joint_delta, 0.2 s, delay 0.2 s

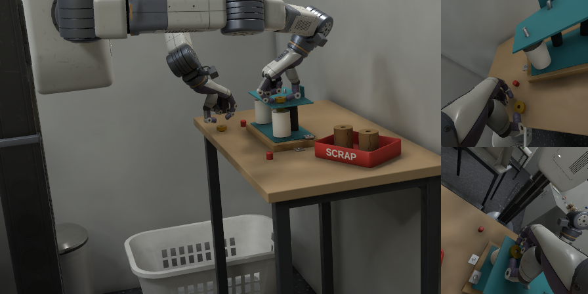R joints 87 6 -103 50 -57 103 46, 546 -50 113, 0 2 -100, -100 6 0, 18, tips 16 24 106, 17 70 108, 6 44 68, -10 41 60, -22 40 55. L joints 87 39 -124 127 34 -86 131, 438 177 26, 0 0 -100, -89 -47 0, 22, tips 16 -21 106, 17 -72 108, 6 -44 74, -10 -40 66, -21 -39 60. Torso joints 698. Base. Camera -4 -1795 540, 21 94 -28, 97 -24 -8

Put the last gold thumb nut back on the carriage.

R546431412573332563089501t500500500i500499500m500500505r500499505l500500503 L500500500500500500500501t500500500i500500500m500500500r500500500l500500500 B500500500
